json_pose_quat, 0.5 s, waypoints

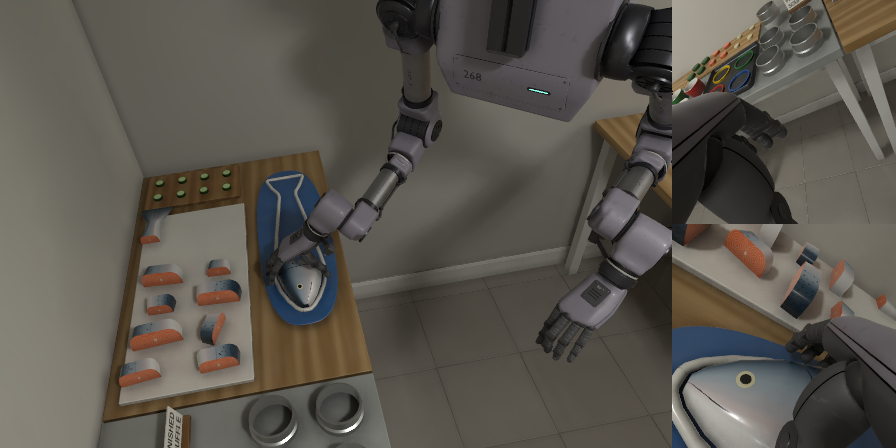R 317 -364 37, 0 5 -100, 58 -81 -4, 96, tips 15 -23 118, 27 116 118, 5 118 119, -17 117 116, -42 111 97. L 219 235 149, 0 0 -100, -90 44 0, 96, tips 15 12 123, 26 -105 124, 5 -106 125, -16 -106 122, -40 -102 103. Base. Camera 937 286 1027, -56 -47 -68, -58 81 -8
{"right": {"position": [0.317, -0.364, 0.037], "rotation": [0.024, -0.952, -0.306, -0.008], "gripper": 0.096, "thumb": [0.015, -0.023, 0.118], "index": [0.027, 0.116, 0.118], "middle": [0.005, 0.118, 0.119], "ring": [-0.017, 0.117, 0.116], "little": [-0.042, 0.111, 0.097]}, "left": {"position": [0.219, 0.235, 0.149], "rotation": [0.000, -0.531, 0.847, 0.000], "gripper": 0.096, "thumb": [0.015, 0.012, 0.123], "index": [0.026, -0.105, 0.124], "middle": [0.005, -0.106, 0.125], "ring": [-0.016, -0.106, 0.122], "little": [-0.040, -0.102, 0.103]}, "base": [0.000, 0.000, 0.000]}

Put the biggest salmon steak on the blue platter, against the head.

{"right": {"position": [0.317, -0.365, 0.074], "thumb": [0.015, -0.024, 0.117], "little": [-0.042, 0.111, 0.096]}, "left": {"position": [0.220, 0.235, 0.149]}}
